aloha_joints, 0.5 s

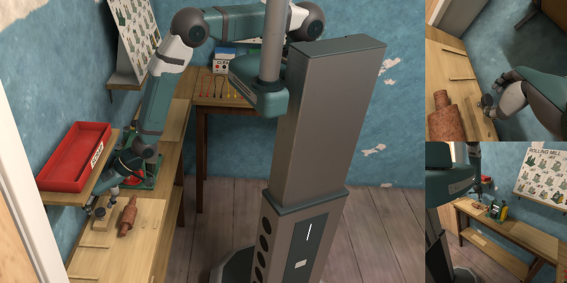R joints -90 80 82 -32 -10, 48 638 85, 10 23 -97, -14 97 21, 45, tips 15 17 124, 24 77 125, 6 77 125. Torso joints 936. Base. Camera -797 646 890, 75 -33 -58, -39 -92 2
[-1.576, 1.396, 1.438, -0.559, -0.172, 0.47, 0.015, 0.017, 0.124, 0.024, 0.077, 0.125, 0.006, 0.077, 0.125, 0.936, 0.000, 0.000, 0.000]

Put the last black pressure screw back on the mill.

[-1.576, 1.449, 1.381, -0.555, -0.172, 0.46, 0.015, 0.019, 0.124, 0.024, 0.075, 0.125, 0.006, 0.075, 0.125, 0.936, 0.000, 0.000, 0.000]
